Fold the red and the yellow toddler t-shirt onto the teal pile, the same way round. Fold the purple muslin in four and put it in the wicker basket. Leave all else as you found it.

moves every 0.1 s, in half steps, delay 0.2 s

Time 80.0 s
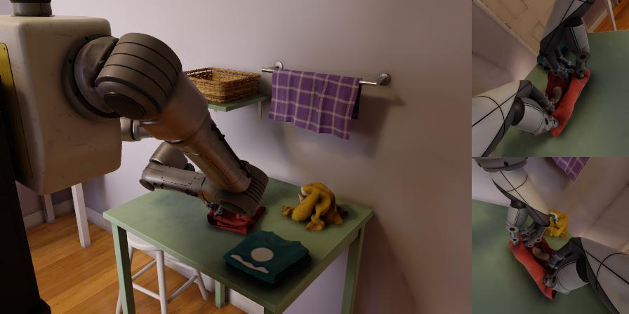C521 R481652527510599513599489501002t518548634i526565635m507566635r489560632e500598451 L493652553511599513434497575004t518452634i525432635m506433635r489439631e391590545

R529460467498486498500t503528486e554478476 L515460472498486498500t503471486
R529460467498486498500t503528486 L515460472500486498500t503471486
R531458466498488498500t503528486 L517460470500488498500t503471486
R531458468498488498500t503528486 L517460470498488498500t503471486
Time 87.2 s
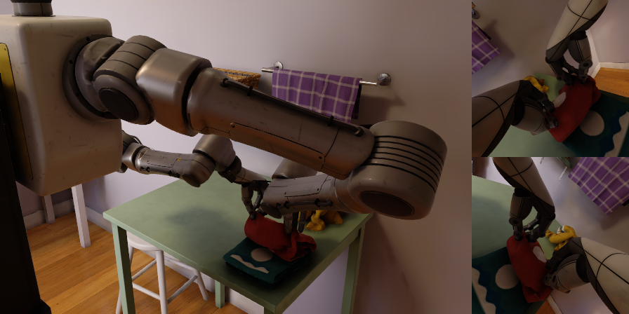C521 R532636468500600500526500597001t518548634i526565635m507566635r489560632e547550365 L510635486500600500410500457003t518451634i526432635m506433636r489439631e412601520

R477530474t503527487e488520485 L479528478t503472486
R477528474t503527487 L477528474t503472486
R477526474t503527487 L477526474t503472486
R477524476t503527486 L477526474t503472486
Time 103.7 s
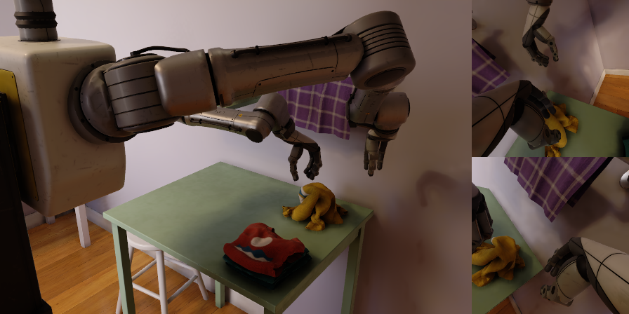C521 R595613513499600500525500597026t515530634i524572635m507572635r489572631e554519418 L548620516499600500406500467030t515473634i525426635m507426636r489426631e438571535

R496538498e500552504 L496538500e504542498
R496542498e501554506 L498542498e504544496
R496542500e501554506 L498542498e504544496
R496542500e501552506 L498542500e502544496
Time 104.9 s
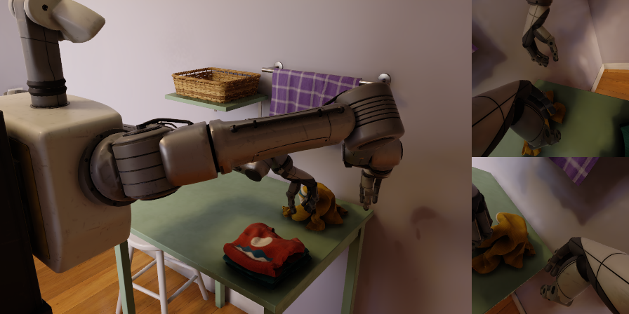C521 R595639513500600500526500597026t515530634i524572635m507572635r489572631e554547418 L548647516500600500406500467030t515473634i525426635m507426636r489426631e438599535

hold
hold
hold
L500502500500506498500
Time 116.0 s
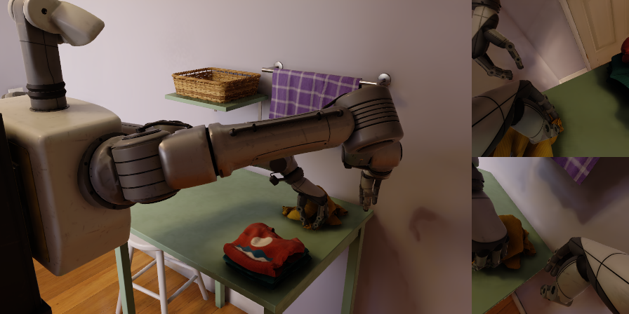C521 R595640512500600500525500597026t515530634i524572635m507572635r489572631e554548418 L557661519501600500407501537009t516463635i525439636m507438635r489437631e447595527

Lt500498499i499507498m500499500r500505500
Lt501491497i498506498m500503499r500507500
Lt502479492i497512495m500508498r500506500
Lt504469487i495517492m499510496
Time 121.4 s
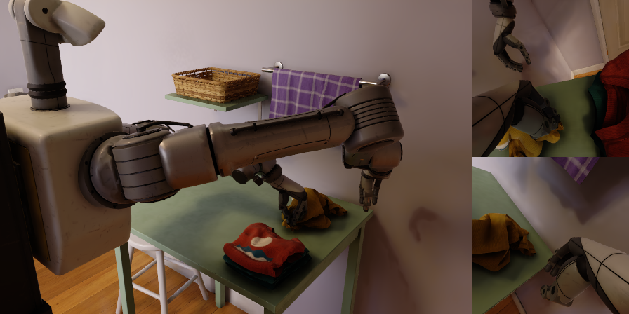C521 R595640513500600500525500597026t515530634i524572635m507572635r489572631e554548418 L541655514500600500400500508000t518454634i527446636m506442636r489449632e431599543

R486518542500490500500 Lt503473487
R485522546500488500500 Lt503473487
R485520546500490498500 Lt503473487
R486518542500492498500 Lt503473487
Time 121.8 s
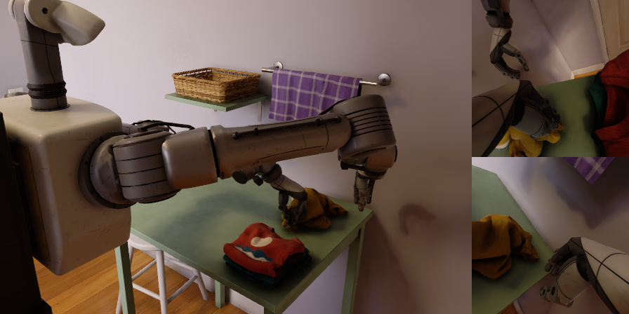C521 R593643520500600500519500598028t515528634i524573635m507573635r489573631e554553423 L541655514500600500400500508000t518454634i527446636m506442636r489449632e431599544

R488514536500492498500 Lt503473487
R489510527502494500500 Lt503473487
R490508519502496500500 Lt503473487
R493502511 Lt503473487
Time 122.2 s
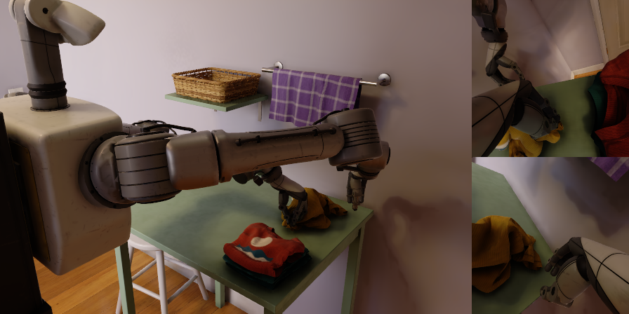C521 R591648529500600500513500599028t515528634i524573635m507573635r489573631e552561431 L541655514500600500400500508000t518454634i527446636m506442636r489449632e431599543

Lt503473487
Lt503473487
Lt503473487
Lt503473487
Lt503473487
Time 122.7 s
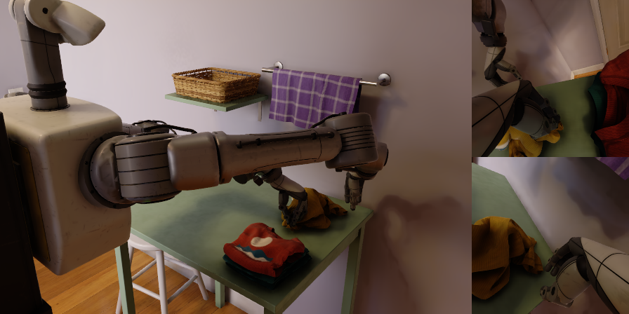C521 R590649531500600500512500599028t515528634i524573635m507573635r489573631e551563433 L541655514500600500400500508000t518454634i527446636m506442636r489449632e431599543

Lt503473487
R496496498 Lt503473487
Lt503473487
Lt503473487
Lt503473487
Lt503473487
R496494498 L498496500t503473487
R499490494502496500500 L496486504t503473487
R505484487504494500500 L495470507t503473487
R506476479504494500500 L493452511t503473487
R503468475506492499500e508494477 L492438515t503473487e501482508
R501466472506490499500 L488434517t503473487e494454523
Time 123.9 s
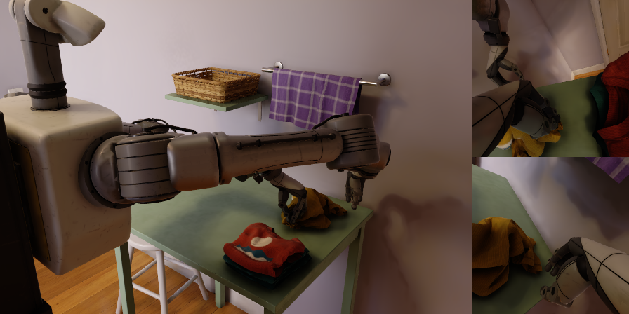C521 R591647530500600502510498600028t515528634i524573635m507573635r489573631e552563431 L540652515500600500400500508000t518454634i527446636m506442636r489449632e430598544

R497466474506490499500 L484434518t503473487e495446527
R493470477506492499500 L482432518t503473487
R490468479506492499500 L482432516t503473487
R486468479508490499500 L482432516500500498500t503473487
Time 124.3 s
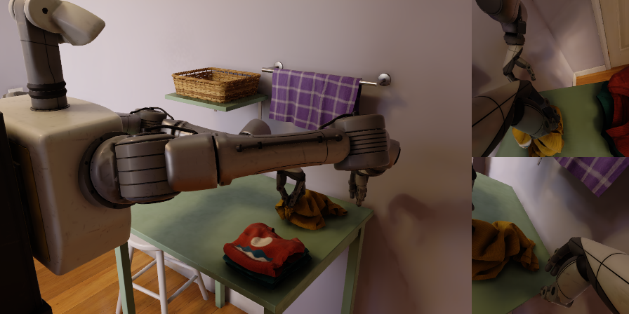C521 R592641524500600506503494600028t515528634i524573635m507573635r489573631e554561424 L538639518501600500400501508000t518454634i527446636m506442636r489449632e429589549

R482470480508488501500 L479432514500500496500t503473487
R481470478508486503500 L477434515500500496500t503473487
R481472478508486503500 L476434517500500496500t503473487
R479472476508486501500 L476436517t503473487
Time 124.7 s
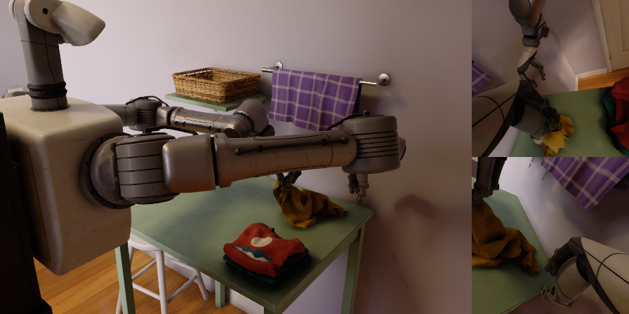C521 R590635520500599512496488599028t515528634i524573635m507573635r489573631e556559415 L535625521502600500400502508000t518454634i527446636m506442636r489449632e425582554

R477472476508488501500 L476436517500500496500t503473487
R477470476508488501500e501498472 L476434517500500496500t503473487
R479472476508488501500e501500476 L474434517500500496500t503473487
R479474476506488503500 L474436519t503473487e479462514
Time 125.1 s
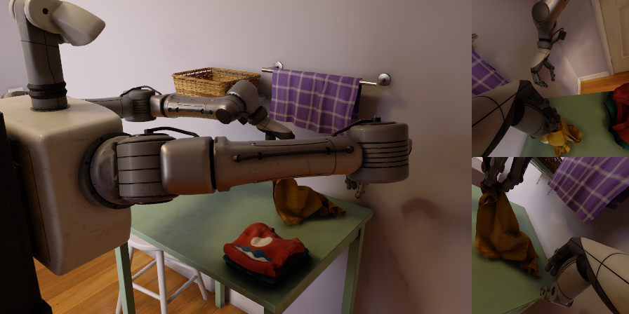C521 R586629516498598518486482597028t515528634i524573635m507573635r489573631e557559407 L531612525505600500400505508000t518454634i527446636m506442636r489449632e420576558

R479476476506488503500 L474436519500500496500t503473487e477462515
R481476478508488501500 L476434517500500496500t503473487
R481476478508488501500 L474436517500500496500t503473487
R480476480508488503500 L470436515500500496500t503473487
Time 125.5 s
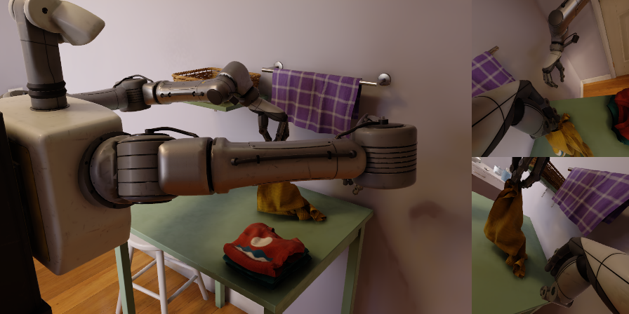C521 R582624511495597523478477595028t515528634i524573635m507573635r489573631e557558400 L526598529508600500401508508000t518454634i527446636m506442636r489449632e415568562

R478478484507490505500 L467438514499500494500t503473487
R474480487507490505500 L465438510499500494500t503473487
R473480489506490503500 L463438508497500494500t503473487
R473480489506490503500 L460440504500500496500t503473487
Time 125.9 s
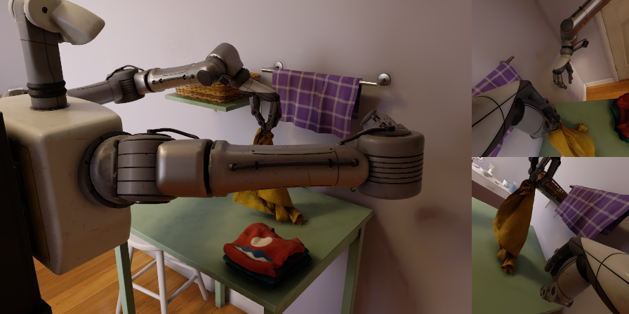C521 R579620507491596528471471591028t515528634i524573635m507573635r489573631e556559394 L520585532512599500401512508000t518454634i527446636m506442636r489449632e409562565

R473480491508488503500 L460440502500500496500t503473487
R473482491508488503500 L460440502499500494500t503473487
R473482493506488503500 L460442500499500494500t503473487
R475484495506488503500 L460440502499500494500t503473487
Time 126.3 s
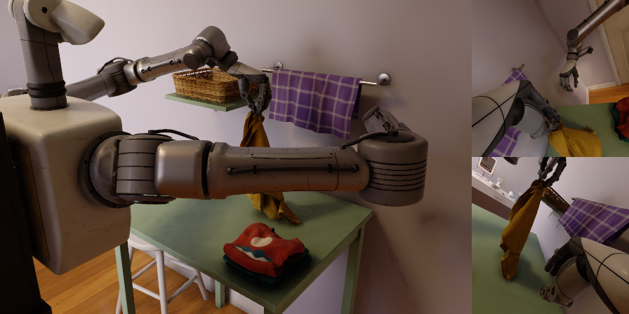C521 R574616505487594532465466587028t515528634i524573635m507573635r489573631e556560390 L514574534515599499401515508000t518454634i527446636m506442636r489449632e402556567

R475486497509488505500 L460438502499500494500t503473487
R478488498509490505500 L462438502500500496500t503473487
R480488500506490503500 L466436502500500496500t503473487e476468501
R482488502506490503500 L468436504500500496500t503473487e478464498
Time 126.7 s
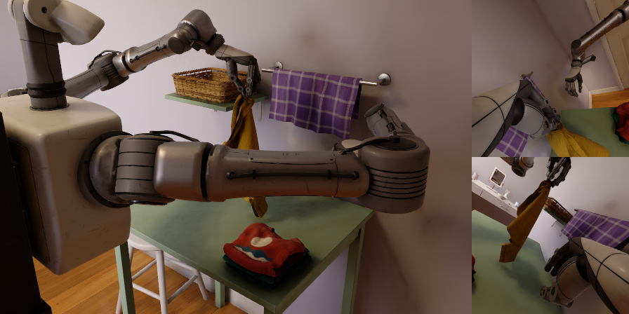C521 R568612504482591536458459581028t515528634i524573635m507573635r489573631e556561388 L505560534521598499402521508000t518454634i527446636m506442636r489449632e395551569

R480490502506490503500e503526510 L466438504500500496500t503473487
R482490502507490505500e501534510 L470444503498500496500t503473487
R486494504505490506500e502530516 L476450503500500496500t503473487
R490496503504492504500e502522514 L482462500t503473487
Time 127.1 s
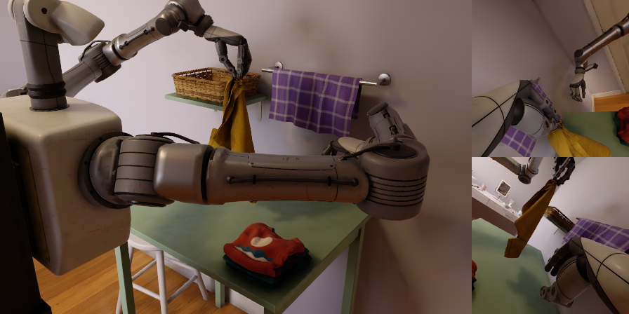C521 R564610505477589540453454576028t515528634i524573635m507573635r489573631e556564389 L499546535524597499403524508000t518454634i527446636m506442636r489449632e389544569

R490498503504494502500e500524514 L486472500500502498500t503473487
Re501520510 L492484499t503473487
R496496500 L494492499t503473487
Lt503473487
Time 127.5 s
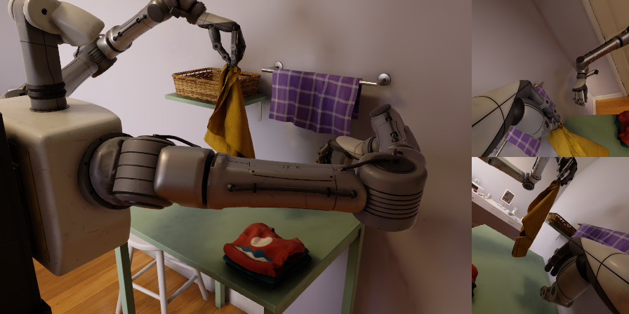C521 R562610505472587541450450571028t515528634i524573635m507573635r489573631e556570390 L495539535525597498404525508000t518454634i527445636m506442636r489449632e387540568

Lt503473487
Lt503473487
Lt503473487
Lt503473487
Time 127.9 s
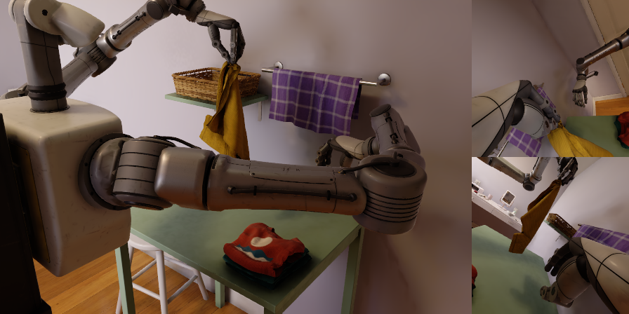C521 R562610506472587541450450571028t515528634i524573635m507573635r489573631e556570390 L495537535526597498404526508000t518454634i527445636m506442636r489449632e387540568

Lt503473487
Lt503473487
Lt503473487
Lt503473487
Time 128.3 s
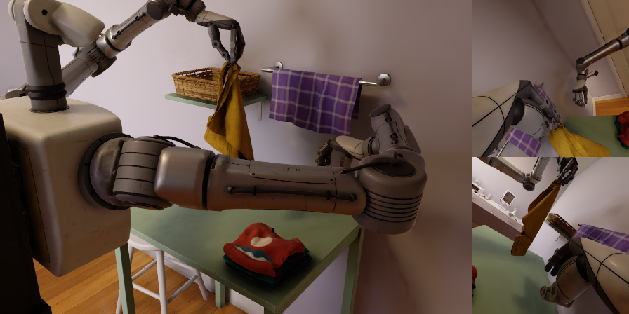C521 R562610505472587541450450571028t515528634i524573635m507573635r489573631e556570390 L495537535526597498404526508000t518454634i527445636m506442636r489449632e387540568

Lt503473487
Lt503473487
Lt503473487
Lt503473487
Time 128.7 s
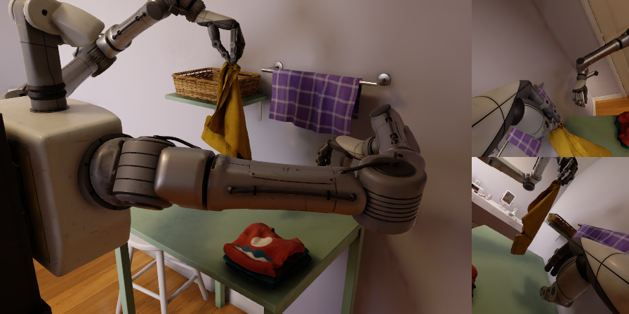C521 R562610505472587541450450571028t515528634i524573635m507573635r489573631e556570390 L495537535526597498404526508000t518454634i527445636m506442636r489449632e387540568

Lt503473487
Lt503473487
Lt503473487
Lt503473487
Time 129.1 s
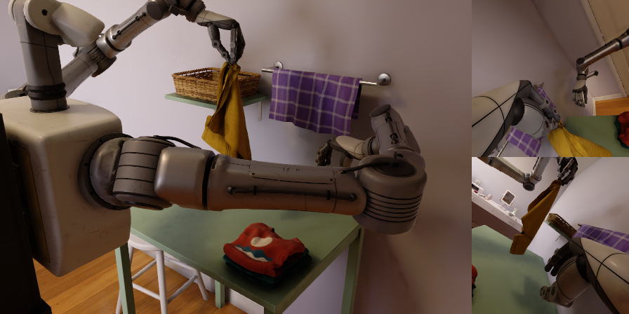C521 R562610505472587541450450571028t515528634i524573635m507573635r489573631e556570390 L495537535526597498404526508000t518454634i527445636m506442636r489449632e387540568

Lt503473487
Lt503473487
Lt503473487
Lt503473487
